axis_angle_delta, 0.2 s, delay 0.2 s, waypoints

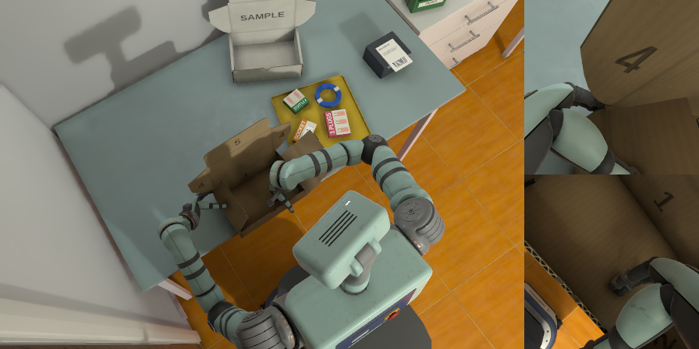R 385 -34 817, -56 -3 -83, 83 7 -56, 73, tips 13 -6 104, 17 79 107, 3 81 106. L 498 128 867, -22 -95 -23, -82 6 57, 81, tips 12 10 103, 18 -88 104, 3 -94 104. Base. Camera 46 227 2256, 30 -17 -94, -55 -84 -2

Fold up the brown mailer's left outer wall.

right position: -0.1 -0.1 -0.6; rotation: -0.04 1.00 0.00 1.5; gripper: 7.9; thumb: 0.1 0.2 0.1; index: 0.1 0.9 -0.2; middle: 0.0 0.8 0.0
left position: -0.2 -1.1 -0.8; rotation: 0.50 -0.16 0.85 9.5; gripper: 7.4; thumb: 0.2 0.0 0.0; index: 0.0 0.1 0.0; middle: 0.1 1.2 0.2
base: 0.0 0.0 0.0
